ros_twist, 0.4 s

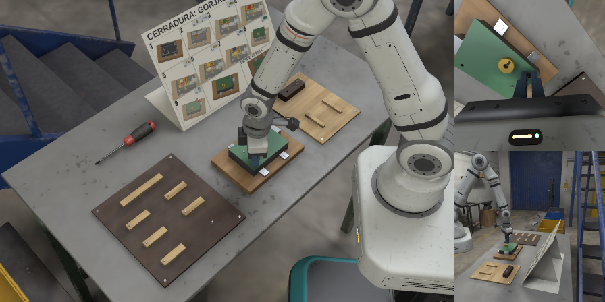R 419 -104 58, 0 0 -100, -13 99 0, 8. Base. Camera 415 720 1124, 6 -62 -78, -100 -9 0

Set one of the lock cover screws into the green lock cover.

twist: {linear: {x: 0.000, y: -0.001, z: 0.000}, angular: {x: -0.02, y: 0.00, z: -2.06}}
gripper: {position: 0.000}
cmd_vel: {linear: {x: 0.000, y: 0.000}, angular: {z: 0.000}}
